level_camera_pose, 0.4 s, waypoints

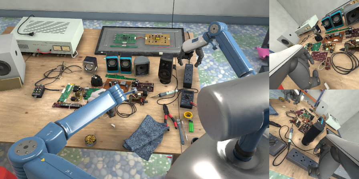R 315 1023 1257, 0 100 0, -98 0 21, 42, tips 20 23 173, 21 111 175, 9 62 106, -14 57 94, -30 55 85. L -170 1057 914, -5 100 3, 62 5 -78, 15, tips 24 -41 155, 24 -92 157, 9 -62 105, -14 -60 91, -31 -57 82. Camera 1575, -1 70 71, 100 2 0
R579756564500600500402500521042t500500500i500500500m500500500r500500500l500500500 L457764479495600503562505422015t500500500i500500500m500500500r500500500l500500500

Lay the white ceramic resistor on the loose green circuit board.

Ri500499500m501500500r500501500 L459765476498600504522504403015i500501500m500500501r500502502l501501502
